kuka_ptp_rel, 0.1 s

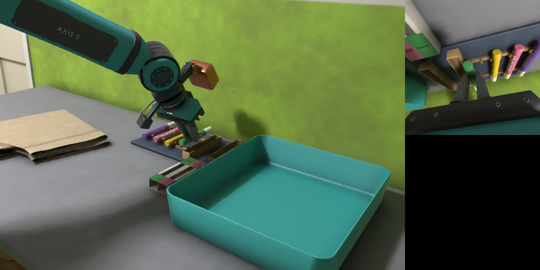R joints 21 2 116 19 33 -33, 717 -208 831, 53 -1 -85, 2 100 0, 15. Camera 3 -763 1197, 75 55 -37, 60 -80 2

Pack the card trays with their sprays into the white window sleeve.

PTP_REL {A1 0.54, A2 0.11, A3 -0.12, A4 0.44, A5 0.17, A6 -0.82}
GRIP(12.2)
